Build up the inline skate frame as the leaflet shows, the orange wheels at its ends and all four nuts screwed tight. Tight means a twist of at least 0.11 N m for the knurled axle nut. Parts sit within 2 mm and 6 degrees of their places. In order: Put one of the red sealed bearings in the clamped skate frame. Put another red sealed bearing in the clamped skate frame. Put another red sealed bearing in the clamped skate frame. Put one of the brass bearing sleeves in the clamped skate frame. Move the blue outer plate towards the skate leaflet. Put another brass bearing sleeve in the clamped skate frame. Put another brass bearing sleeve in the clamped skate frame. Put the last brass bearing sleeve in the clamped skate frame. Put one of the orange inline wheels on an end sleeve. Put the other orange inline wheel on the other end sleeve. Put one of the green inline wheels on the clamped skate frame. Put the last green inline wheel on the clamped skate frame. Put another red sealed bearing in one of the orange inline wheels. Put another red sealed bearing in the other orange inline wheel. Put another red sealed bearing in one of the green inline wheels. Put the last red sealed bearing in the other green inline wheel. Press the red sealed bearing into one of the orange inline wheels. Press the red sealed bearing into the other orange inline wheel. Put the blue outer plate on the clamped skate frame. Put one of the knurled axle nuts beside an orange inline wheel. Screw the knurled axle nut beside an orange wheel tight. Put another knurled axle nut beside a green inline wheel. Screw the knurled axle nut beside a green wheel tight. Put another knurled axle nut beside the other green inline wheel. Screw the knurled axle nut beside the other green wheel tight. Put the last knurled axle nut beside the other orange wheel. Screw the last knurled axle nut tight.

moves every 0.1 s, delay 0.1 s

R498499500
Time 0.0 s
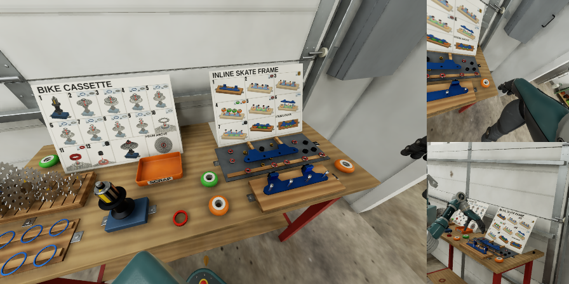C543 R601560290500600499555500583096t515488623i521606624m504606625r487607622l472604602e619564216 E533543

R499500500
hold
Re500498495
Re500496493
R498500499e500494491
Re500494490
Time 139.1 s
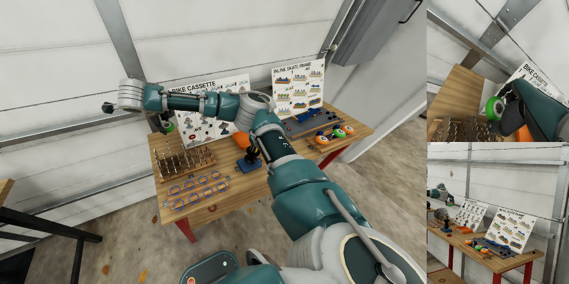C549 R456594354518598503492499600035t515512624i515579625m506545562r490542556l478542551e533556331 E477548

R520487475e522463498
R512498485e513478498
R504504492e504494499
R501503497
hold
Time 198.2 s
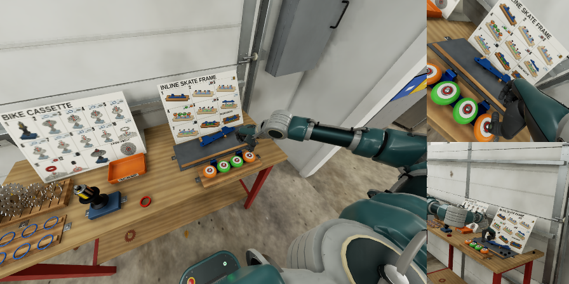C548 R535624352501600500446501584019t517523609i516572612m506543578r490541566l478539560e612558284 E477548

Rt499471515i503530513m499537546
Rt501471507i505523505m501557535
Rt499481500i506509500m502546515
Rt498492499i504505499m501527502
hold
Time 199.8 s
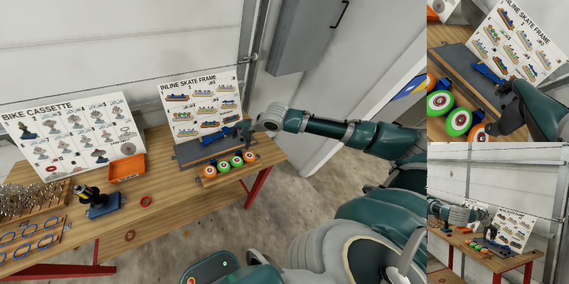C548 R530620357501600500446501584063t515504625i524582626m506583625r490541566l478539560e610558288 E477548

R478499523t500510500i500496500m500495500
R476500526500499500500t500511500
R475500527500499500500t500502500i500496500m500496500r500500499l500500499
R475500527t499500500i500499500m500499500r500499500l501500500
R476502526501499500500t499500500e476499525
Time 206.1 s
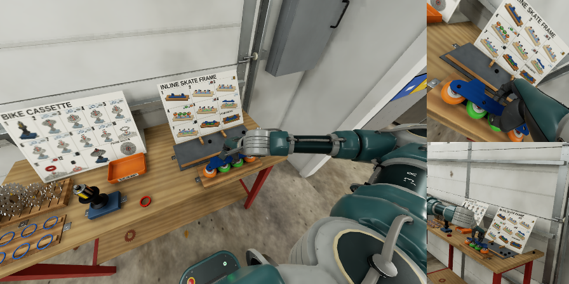C548 R519628338501600500462500592027t515524624i524566626m506567625r490542556l478541551e606561294 E477548

R499503499
R499504498
R499503498
R499503499
R500503499
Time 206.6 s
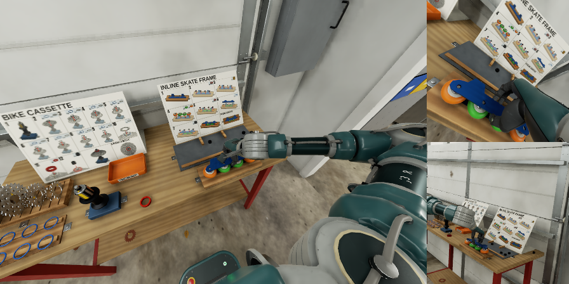C548 R519630338501600501462500592027t515524624i524566626m506567625r490542556l478541551e605561295 E477548

R500503499
R500503499
R499502499
R499501498t502512497r500501499
hold
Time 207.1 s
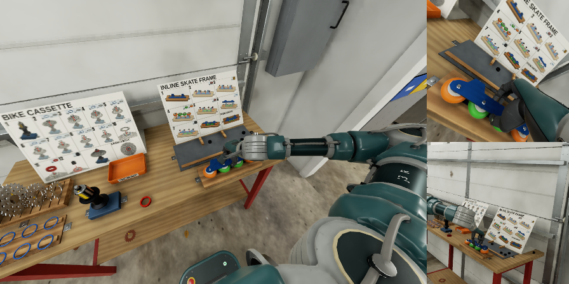C548 R519632338501600501462500592027t515524624i524566626m506567625r490542556l478541551e605561295 E477548

R500500498
R500500499
hold
Rt501509499i499495499m500495499
R499499499500501500500t500503500i500498500m500498500
Rt500499500i500501500m500501500
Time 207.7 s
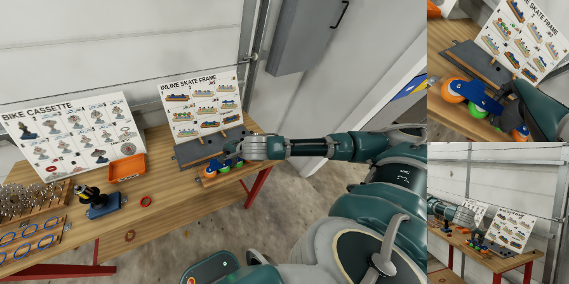C548 R519633338501600501462500593028t515523625i524566626m506567626r490543556l478541551e605561295 E477548

R499496499i500502500
R500492498t500499500i500502500m500502500
R500486498t500498500i500503500m500503500
R499482499t500495500i500507500m500507500r500499501l500499501
R499484499i500507500m500507500r500499502l501498503
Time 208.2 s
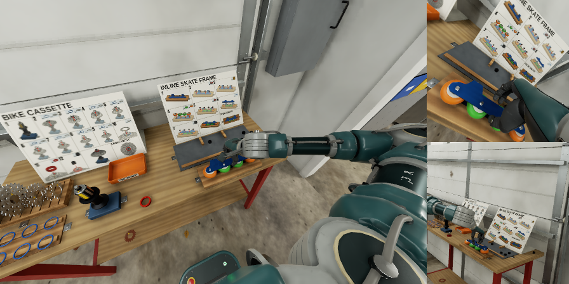C548 R519629338501600501463500593034t515521625i524570626m506570626r490543556l478541551e605561295 E477548

R499489499t500498500r500500505l501499505
R499494499r500499504l500499504
Rr500499506
Rr500499505l500500502
Rr500499504
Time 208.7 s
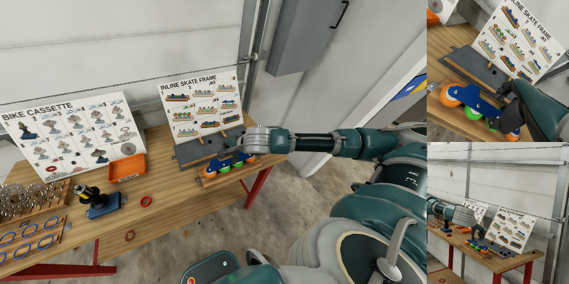C548 R519625338501600501463500593043t515518625i524576626m506576626r490541564l478539556e606560294 E477548

Rm500500499r500500501l501500502
Rt500497501i499504501m499495497
Rt500488501i497514501m499482487l500500502
Rt500478500i495523499m499470469r500500501
Rt500475498i494523497m500476459l500500501
Rt500482497i494515497m501487469
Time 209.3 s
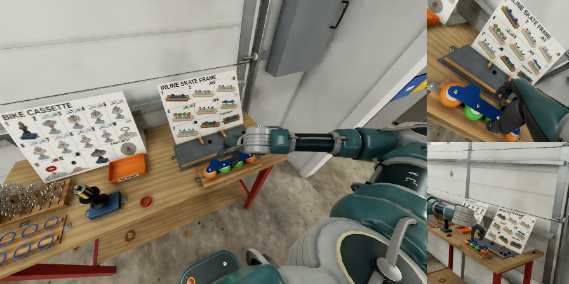C548 R519625338501600501463500593052t515506626i521591627m505555610r490541565l478539559e606560294 E477548

Rm501497483
Rm501500492
hold
Rt500508502i500497501m500500498
R500495499t500513502i500492502
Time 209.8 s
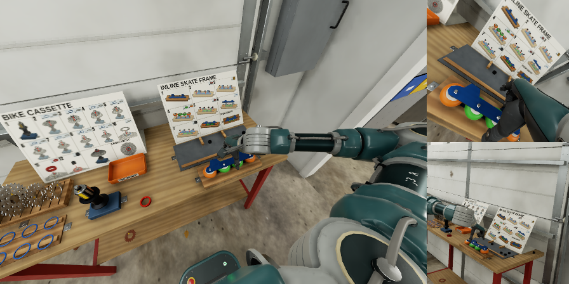C548 R519625338501600501463500593071t515488623i515606624m507544575r490540566l478539559e606560294 E477548

R500490499t500514500i500489502
R501489501500498501500t500511495i500488499
R503491504500496501500t500510490i500489494
R506495508500495500500t501511484i500490489
R507498511500493500500t501509487i501489484
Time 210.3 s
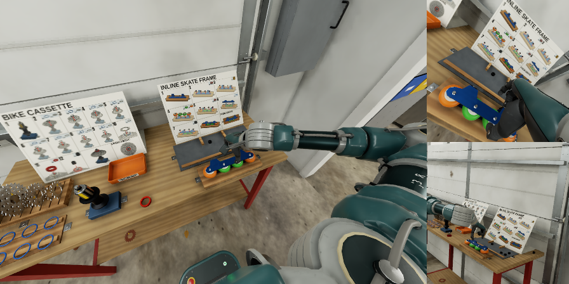C548 R520621340500600500459500591040t515509617i515586622m506543574r490540566l478539559e608559292 E477548

R509500514500490500500t501511492i501490488
R511500517500488500500t501511497i501490494
R513499520500487500500t500504499i500499499
R515499523500486500500t500501499i500498499m500500499r500500499l501500499
R516499525501485500500t500497500i500497500m500501500r500499500l501500500
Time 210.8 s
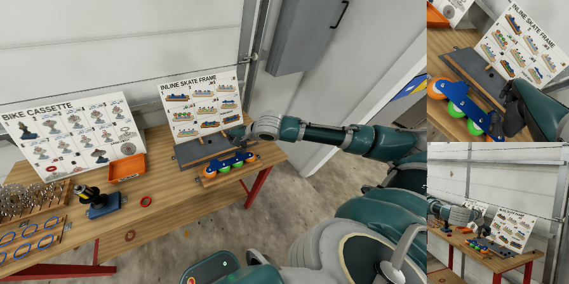C548 R525621348501600500444501583020t517523607i516573608m506543574r490540566l478539559e610558289 E477548

R517499526501485500500t501501500i501495500m500500501
R517499527500485500500t501503500m500500501r500500501l500500501
R517499527500485500500t500502499i500499499m500500499
R517499526501485500500t500504499i500497499m500500497r500501498l500500498
R518500526501485500500t500500501i499500500m500499500r499500500l500499500
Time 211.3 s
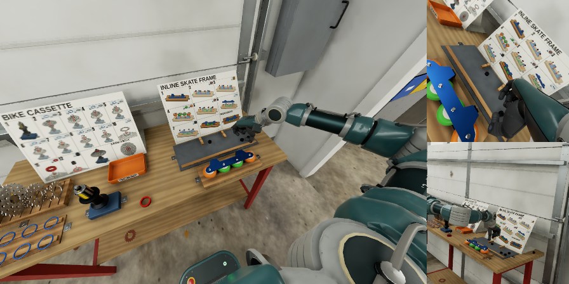C548 R534621362500600500424501565017t517524606i517569607m506544574r490540566l479539560e609558290 E477548

R517502526500485500500t500501500i500498500m500500501r500500499l500500499
R516505525500485500500t500500501i500500501r500500501l500500501
R515511523501485500500e486503520
R514519520501486500500i500501500e484505520
R511527517501488499500e483509519
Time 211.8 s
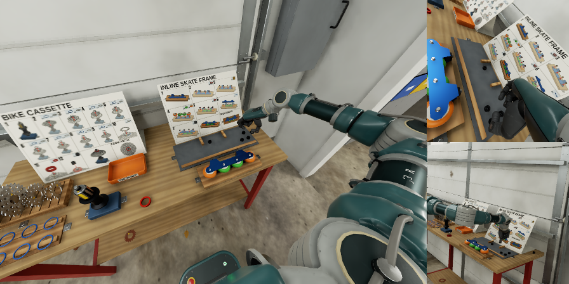C548 R544623376500600500409500543015t517526607i517568608m506544574r490540566l479539559e603560298 E477548

R509533513500490499500e482512519
R507532510500492500500e483511516
R505526507501494500500e486512513
R503518504
R501510501
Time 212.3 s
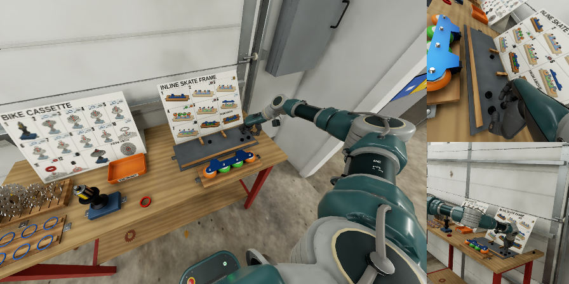C549 R549639383500600500404500526015t517526607i517569607m506544574r490540566l479539559e595565306 E477548

R501504500500499500500
hold
hold
hold
R499499498
hold
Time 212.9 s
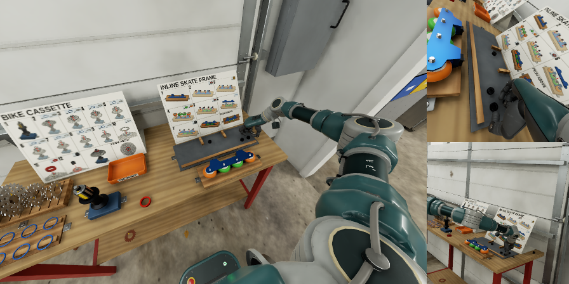C549 R549642384500600500403500525015t517526607i517569607m506544574r490540566l479539559e593566308 E477548

R499499498
R499498498
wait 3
R499502498
R499506498
R499507498
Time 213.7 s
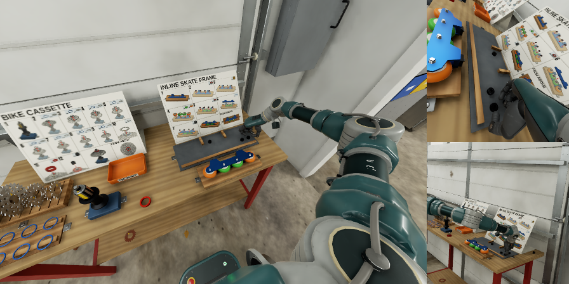C549 R549642384500600500403500525015t517526607i517569607m506544574r490540566l479539559e593566308 E477548

R499506499
R500505499
R500504499
hold
hold
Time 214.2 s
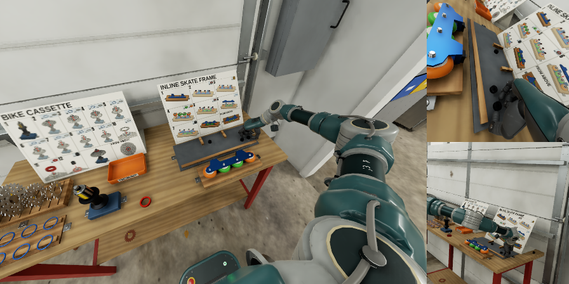C549 R549645384500600500403500525015t517526607i517569607m506544574r490540566l479539559e592568308 E477548

hold
Rt501505499i501495500
hold
Ri500495500
Rt500502500i500495500
Ri500495500
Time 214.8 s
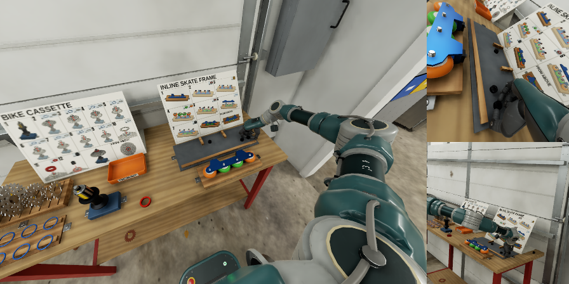C549 R549645384500600500403500525008t518530606i518564608m506544574r490540566l479539559e592568308 E477548

Rt499498500i500499500
Rt500500499i500498499m500500499r500500499l500500499
Rt501504498i501496497m500500497r500500497l501500497
Rt501505498
Rt501506498i501494498m500500497r500500497l501501497
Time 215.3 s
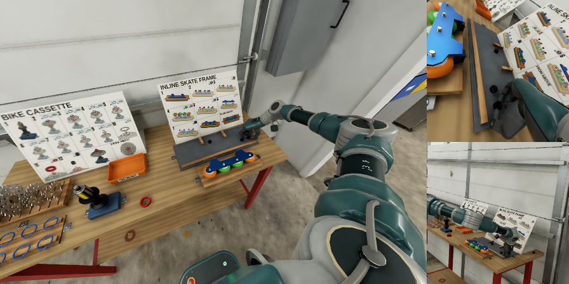C549 R549645384500600500403500525007t518531606i518561607m506544572r490540564l479539557e592568308 E477548

R499496498m500500497r500500497
R499491498m500500497r500500497l500500498
R499481497500496499500t500505498m500500497r500500497l500500498
R499470495500490499500i501493497m500500497r500500497l500500498
R498465492500482500500
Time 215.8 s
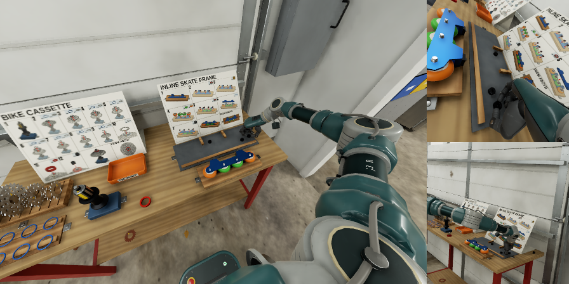C549 R549640384501600500402501521006t518531606i518561608m506544568r490540560l479540554e593567308 E477548

R498468489500474500500m500500497r500501498l500501498
R496477485500469500500e487495513
R495488482500467500500e486497512
R495495478500466500500m500501498r499501499l500501499e487499511
R495498474499465500500
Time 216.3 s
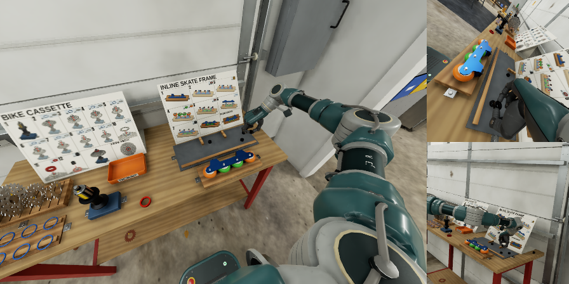C549 R547629376500600501406501466006t518531606i518561608m506544564r490541557l478541552e589563311 E477548

R494499470499465500500
R493500467499465500500r500501499
R493500466499466500500
R493500467500466500500
R494500469500466499500e497497503
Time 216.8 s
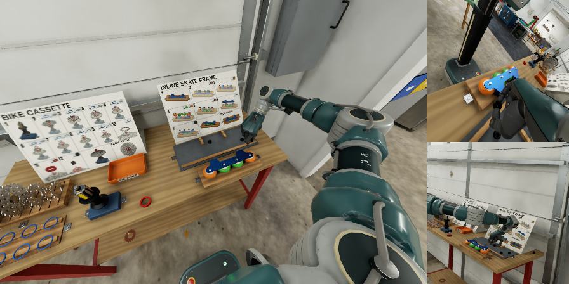C549 R545628362500600500439500421007t518531606i518561608m506545563r490542556l478542551e588563312 E477548

R494499472499466499500e495496504
R494499476499466500500e493498506
R495500479499466500500e494499504
R496501483500468500500
R497503487500470500500
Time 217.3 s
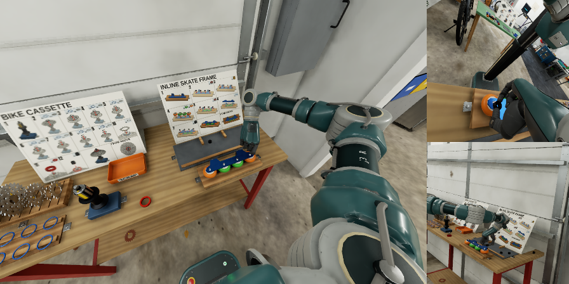C549 R542629349500600500497500400007t518531606i518561608m506545563r490542556l478542551e587562314 E477548

R498506491500477499500
R499508494500486499500
R499507496500493500500
hold
hold
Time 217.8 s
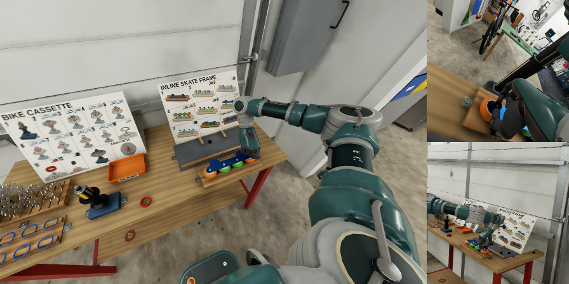C549 R542632346500600500527500404007t518531606i518561608m506545563r490542556l478542551e585563315 E477548

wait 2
R499500499
R500501498
R500502498
R500502499
R499502499500504500500
R499501499500523500500
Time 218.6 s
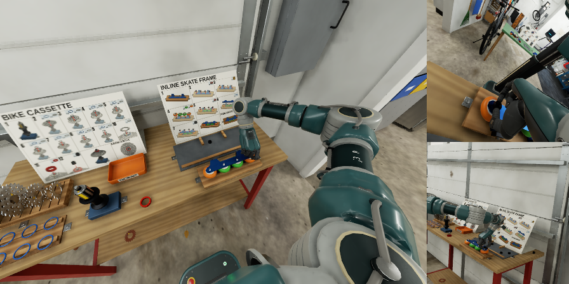C549 R542633346500600500526500404007t518531606i518561608m506545563r490542556l478542551e585564315 E477548

R500500500500544500500e516500488
R500500500500555500500
R500500500500557500500
R500500500501557500500
R501500499501557500500
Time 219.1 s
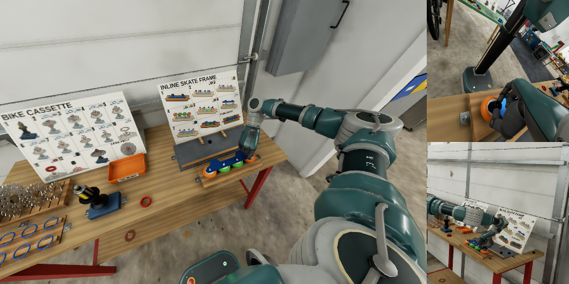C549 R541633347500600500456500410006t518531606i518561608m506545563r490542556l478542551e593564308 E477548

R501500499500558500500
R501500499500558500500
R501500498501558500500
R501500498501556500500
R500500498501548501500
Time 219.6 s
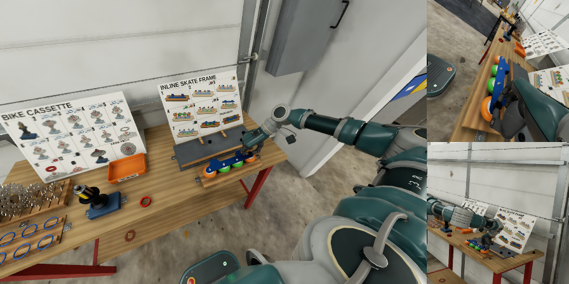C548 R542633347502600500400502502007t518531606i518561608m506545563r490542556l478542551e611559286 E477548

R500500498501540501500
R500500497500536500500
R499500497500534500500
R499500497501533500500
R499500497501532500500
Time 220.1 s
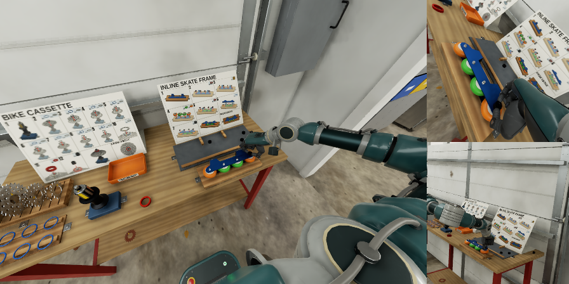C548 R543633347501600500424501565006t518531606i518561608m506545563r490542556l478542551e615557278 E477548

R499500497500532500500
R499500497500534500500
R499500497500537500500
R498500497501540500500
R498500497500547499500
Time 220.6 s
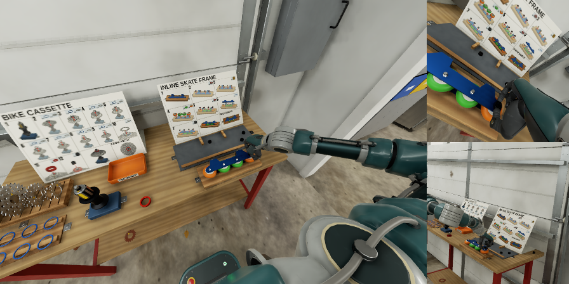C548 R543633347501600500476501597006t518532606i518562608m506545563r490542556l478542551e613558281 E477548

R498500498500553499500
R498500498500557500500e471510547
R498500498501558500500
R498500498500557499500
R498500498500552498500
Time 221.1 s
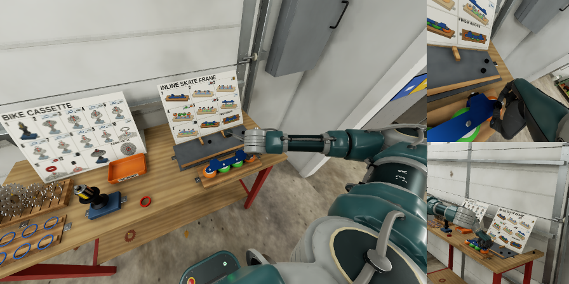C548 R543633346500600500567500575006t517532606i518562608m506545563r490542556l478542551e599564303 E477548

R498500498500532498500
R498500499500512499500
hold
hold
R499500499499499500500t500503499i501495498
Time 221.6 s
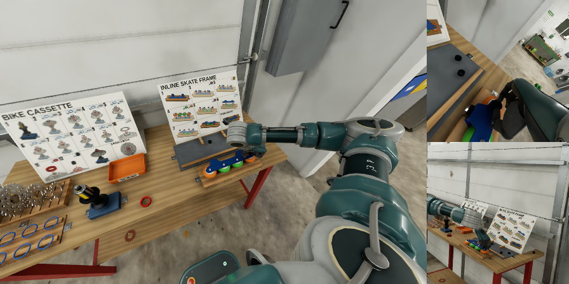C548 R543633346501600500590499544006t517532606i518562608m506545563r490542556l478542551e593566308 E477548

R499500499499495500500t500501500i500498500
R499500499500476500500t500499500i500501500
R500500500500456500500t500498500i500501500
R501499499500446500500t500497500i500502499
R500499499500443500500t500497500
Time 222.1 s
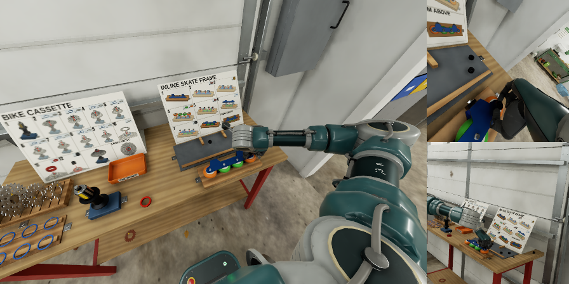C548 R543634346501600499563500577009t517530606i518563608m506545563r490542556l478542551e603564298 E477548

R500499499500443500500t500496500i500503500
R500499500501444501500t500498500i500503500m500499504r500500503l500499503
R500499500501451501500m500499506r500499504
R500499500500458501500m500500506r500497504l501498506
R499499500500462501500m500500506r500499505l500499503
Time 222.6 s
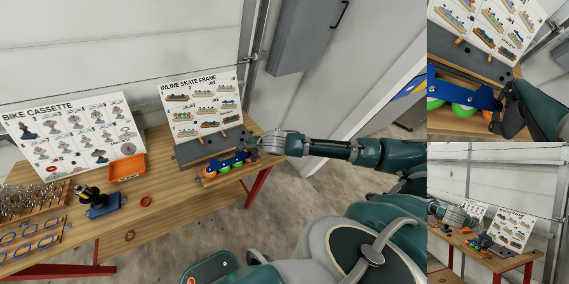C548 R543634347502600500481501598014t517526606i518567608m506544566r490542559l478541553e613558282 E477548

R499498500500465501500m500500505r500500504l500500503
R500499500500467501500m500500504r500501503l500500502
R499499500500468501500r500500502
R499499500501468501500m500500501r500500502
R498499500501467501500l501500501
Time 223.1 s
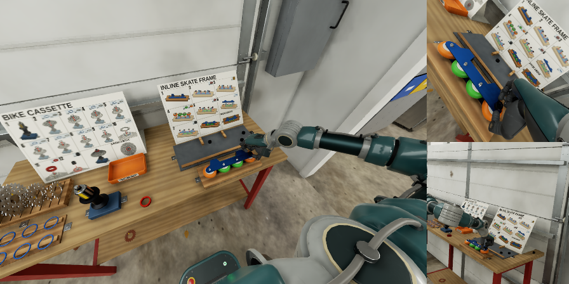C548 R542634347502600500423501563014t517526606i518567608m506544574r490541565l478540558e614557279 E477548

R498500499500466500500r500500501
R498499499500464500500
R498498498500457500500l500499501
R498499498500449500500e482508534
R498499498500445500500
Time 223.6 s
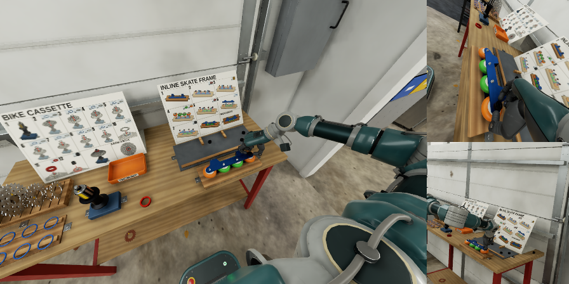C548 R542634347501600501400501509014t517526606i518567608m506544574r490540566l479539559e611560286 E477548

R498499499500444500500
R498500497499443500500e468507540
R499500497499443499500
R500499498500443499500
R500500497500443499500e468501529
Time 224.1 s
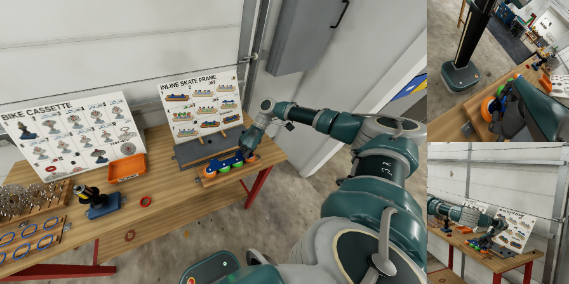C549 R541633347499600500447500415014t517526606i518567608m506544574r490540566l479539560e593563308 E477548

R500500498500443498500
R500499498500447498500
R500500498500466498500
R501500498501486499500
R501500499
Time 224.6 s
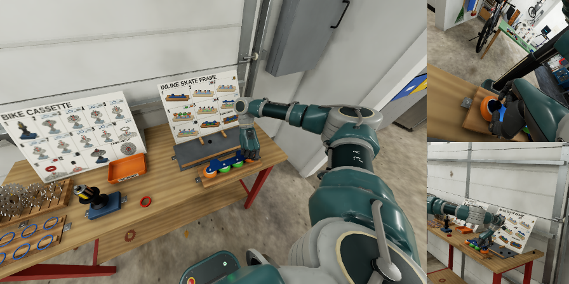C549 R541633346500600499524499403014t517526606i518567608m506544574r490540566l479539560e585563315 E477548

hold
hold
hold
R499499499500501499500t500505500i500495500
R500499499500502499500
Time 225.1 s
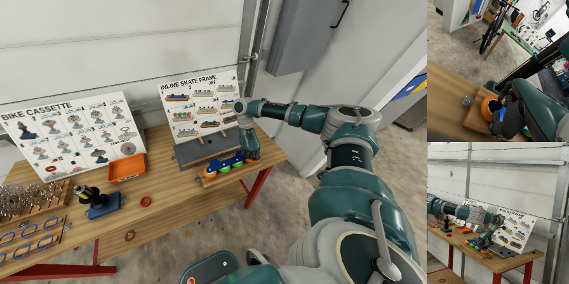C549 R542633346500600500526500404014t517527606i518567608m506544574r490540566l479539560e584563315 E477548

R500500499500502500500i500495500
R500500498500503500500i500499500
R499499498500503500500t500497500
R499499499500506500500t501502498i501495497m500500499r500500499l500501499
R500500499500524500500t501508496i502490495m500500497r500500497l501500497
